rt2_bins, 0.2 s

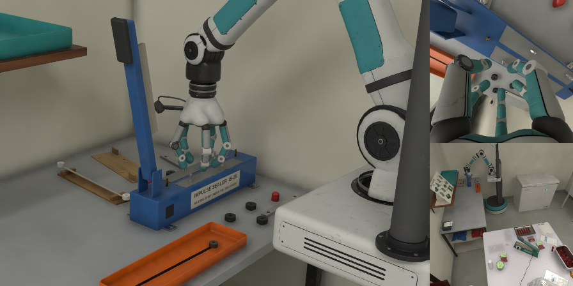R 534 -18 928, -4 2 -100, -33 -95 -1, 53, tips 0 -42 147, 30 -9 147, 18 25 147, -18 25 147, -30 -10 147. Base. Camera -454 1107 1498, 61 -72 -33, -75 -66 5

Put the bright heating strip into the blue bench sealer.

0 149 135 128 128 132 94 195 128 134 127 127 128 127 127 127 127 129 127 127 128 129 127 128 128 128
